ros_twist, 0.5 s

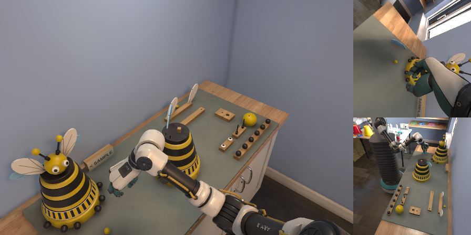R 546 -354 183, 23 -24 -94, 55 83 -7, 22, tips 15 29 124, 24 65 125, 6 65 125, -10 40 66, -21 39 60. Base. Camera 186 83 928, 28 -72 -63, -94 -35 -1

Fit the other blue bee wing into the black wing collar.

twist: {linear: {x: 0.055, y: 0.214, z: -0.099}, angular: {x: 0.02, y: -0.20, z: 0.50}}
gripper: {position: 0.022}
thumb: {thumb_x: 0.000, thumb_y: 0.000, thumb_z: 0.000}
index: {index_x: 0.000, index_y: 0.000, index_z: 0.000}
middle: {middle_x: 0.000, middle_y: 0.000, middle_z: 0.000}
ring: {ring_x: 0.000, ring_y: 0.000, ring_z: 0.000}
little: {little_x: 0.000, little_y: 0.000, little_z: 0.000}
cmd_vel: {linear: {x: 0.000, y: 0.000}, angular: {z: 0.000}}
